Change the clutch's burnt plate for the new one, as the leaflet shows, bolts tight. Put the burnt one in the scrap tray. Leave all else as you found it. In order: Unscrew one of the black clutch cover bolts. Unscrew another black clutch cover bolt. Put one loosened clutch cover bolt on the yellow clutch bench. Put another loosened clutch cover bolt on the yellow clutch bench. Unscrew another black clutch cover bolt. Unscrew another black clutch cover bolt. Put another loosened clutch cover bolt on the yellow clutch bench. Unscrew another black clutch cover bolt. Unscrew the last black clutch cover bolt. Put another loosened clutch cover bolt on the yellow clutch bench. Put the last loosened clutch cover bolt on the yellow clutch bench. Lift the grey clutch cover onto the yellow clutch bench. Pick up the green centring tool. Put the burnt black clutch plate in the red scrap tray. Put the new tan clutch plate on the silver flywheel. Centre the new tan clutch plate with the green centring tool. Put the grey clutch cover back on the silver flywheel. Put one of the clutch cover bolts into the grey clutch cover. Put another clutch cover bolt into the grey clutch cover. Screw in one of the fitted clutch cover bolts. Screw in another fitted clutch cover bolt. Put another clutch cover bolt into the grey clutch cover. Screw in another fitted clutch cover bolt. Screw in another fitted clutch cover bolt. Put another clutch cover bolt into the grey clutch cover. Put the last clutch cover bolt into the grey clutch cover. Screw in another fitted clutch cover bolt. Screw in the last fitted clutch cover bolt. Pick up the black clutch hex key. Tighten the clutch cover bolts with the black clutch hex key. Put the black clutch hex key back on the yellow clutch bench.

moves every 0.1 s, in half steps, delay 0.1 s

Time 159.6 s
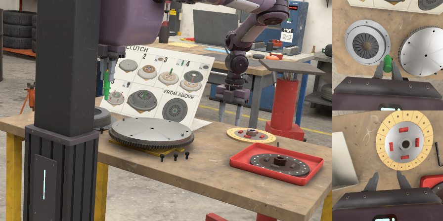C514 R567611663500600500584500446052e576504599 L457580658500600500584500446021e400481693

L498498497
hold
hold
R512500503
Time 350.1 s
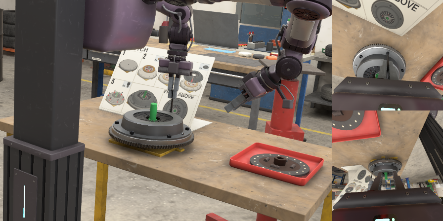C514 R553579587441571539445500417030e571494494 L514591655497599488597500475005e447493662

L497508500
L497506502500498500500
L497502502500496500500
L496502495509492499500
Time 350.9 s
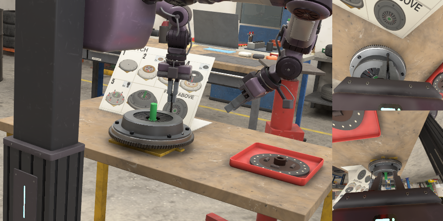C514 R553579586441571539445500417030e571494494 L514593654499600499598500478005e446494662

hold
hold
L494500499500516500500
L494500499500530500500
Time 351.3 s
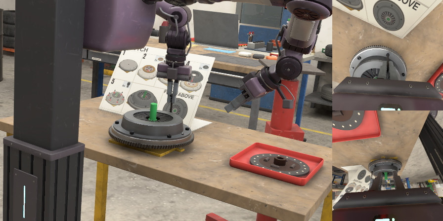C514 R553579587441571539445500417030e571494494 L513594654500600501596500472005e446494662

L494500499500534500500
L494500499500534500500
L494500499499538498500
L494500499499538498500
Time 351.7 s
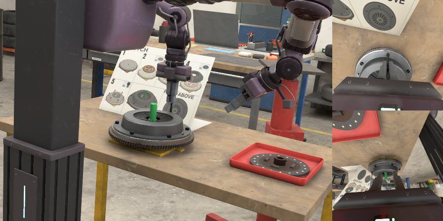C514 R553579586441571539445500417030e571494494 L513594654500600501588501453006e446492662

L494500499499526498500
hold
hold
L497500500499516498500
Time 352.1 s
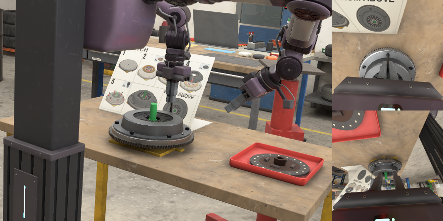C514 R553579586441571539445500417030e571494494 L513594654500600501582501442006e446491662

L496500501499526498500
L496500498499522498500
hold
hold
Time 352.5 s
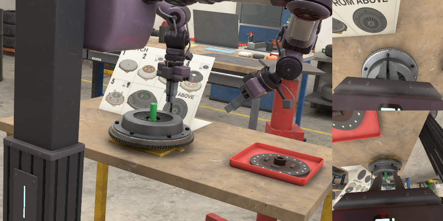C514 R553579586441571539445500417030e571494494 L513594654499600501575501434006e447490662

hold
L497498500499490498500
L499498498499476498500
L499498498499472498500
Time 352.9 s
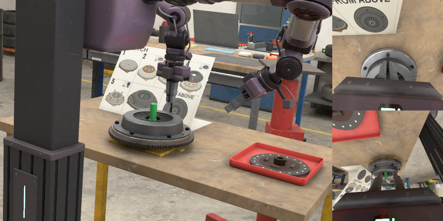C514 R553579587441571539445500417030e571494494 L513594654500600501581500441006e446491662

L499498498500470500500
L499490498500480500500
L500482497
L510476490500496500500e514484495
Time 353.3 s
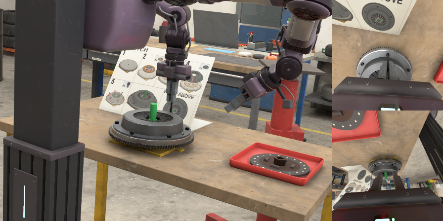C514 R553579587441571539445500417030e571494494 L513592654500600500588500453005e446492662

L525476480500494500500
L546484464502488499500
L558494448502482499500
L553498434500480500500
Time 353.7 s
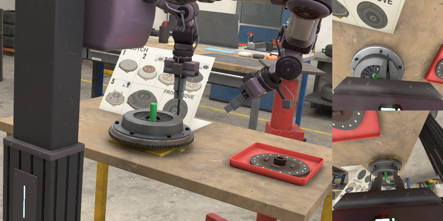C514 R553579586441571539445500417030e571494494 L523589646500600501592500462005e455491657

L542500425500482500500e555504460
L524502428502484499500e544492465
L510500436499486498500e530498476
Re502506503 L503500456499492498500
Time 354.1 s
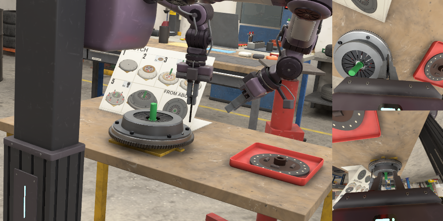C514 R553579586441571539445500417030e571493495 L529589630500600501597500474005e464491650

L500502476e512504489
L497500490e508500494
hold
hold
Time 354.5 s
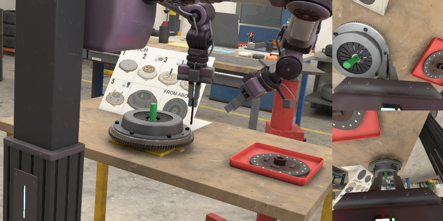C514 R553579587441571539445500417030e571495494 L530589627500600501597500475005e465492649

hold
hold
L492498503496500501500
L490498507490500503500
L488500511485500503500
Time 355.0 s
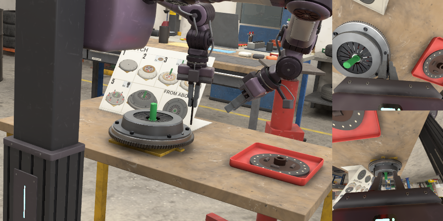C514 R553579586441571539445500417030e571495494 L529589627500600499597500475005e464492649

L487504512484500505500
L489506508487500502500
L494510505493500500500
L497510500
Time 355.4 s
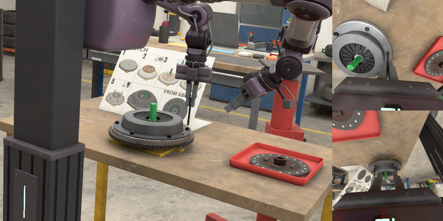C514 R553579587441571539445500417030e571495494 L528590630497599488597500475005e462494652

L499508498498500501500
L498504501501498502500
L497502502503496500500
L496502498509492499500
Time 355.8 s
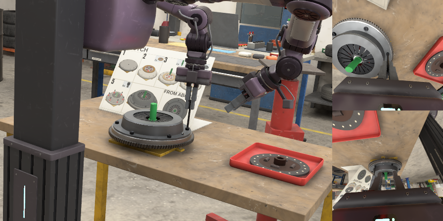C514 R553579586441571539445500417030e571495494 L528592630496599487597501476005e462495651

L497502492515492497500
L495504489518498494500
L495506489516506495500
hold
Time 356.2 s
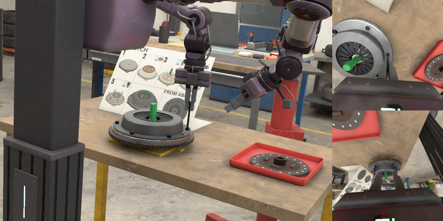C514 R553579586441571539445500417030e571495494 L527593629499600497598500479005e463495651

hold
hold
hold
L494500499500516500500
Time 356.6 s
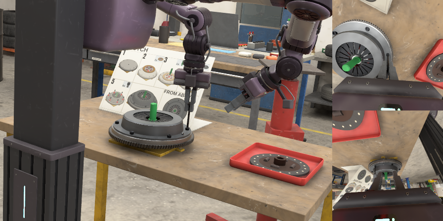C514 R553579587441571539445500417030e571495494 L527594628500600501597501477005e463495650

L494500499500530500500
L494500499500534500500
L494500499500534500500
L494500499500538500500
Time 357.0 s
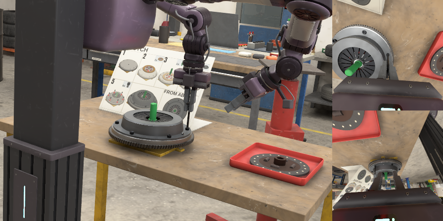C514 R553579586441571539445500417030e571495494 L527594628500600501592501461005e463493650

L496500501499538498500
L496500501499526498500
hold
hold
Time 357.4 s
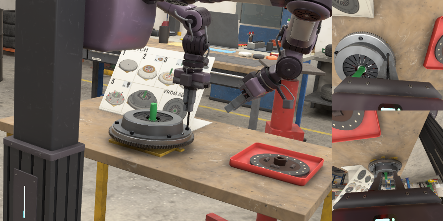C514 R553579586441571539445500417030e571495494 L527594628499600501582501443006e464492650

L497500500500516497500
L496500501500526497500
L497500500499522498500
hold
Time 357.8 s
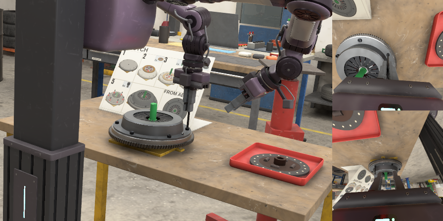C514 R553579586441571539445500417030e571495494 L526594628499600501576501435006e464491650

hold
L497498500500492497500
L499498498500478497500e500504500
L499498498499470498500
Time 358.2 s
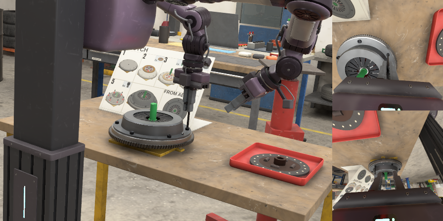C514 R553579587441571539445500417030e571495494 L527594628500600501579501439006e464491650

L499498498500470500500
L499490498500480500500
L496482495
L495476484500492500500
